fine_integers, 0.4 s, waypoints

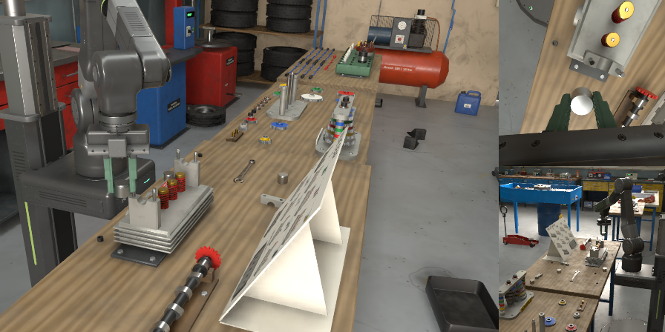R 340 -340 995, 0 0 -100, 89 46 0, 30. Base. Camera 797 -1052 1400, -25 88 -40, 96 29 5
34037,-33961,99506,-16371,-26785,12,3046,0,0,0

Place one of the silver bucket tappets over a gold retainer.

35358,-26523,101820,-20993,-23346,-120,31,-13,39,0
